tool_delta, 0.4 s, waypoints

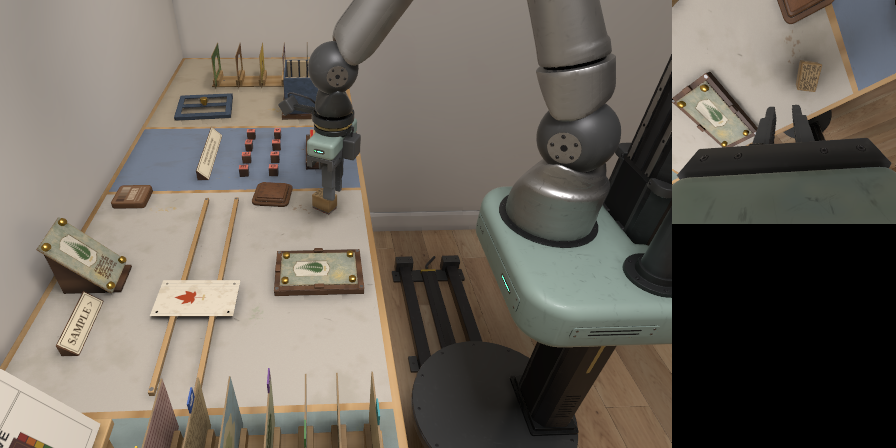R -2 491 713, 0 100 -1, 39 1 92, 22. Base. Camera 574, 1 63 78, 100 -1 0

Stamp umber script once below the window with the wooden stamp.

R532539510500500525500 B500501500
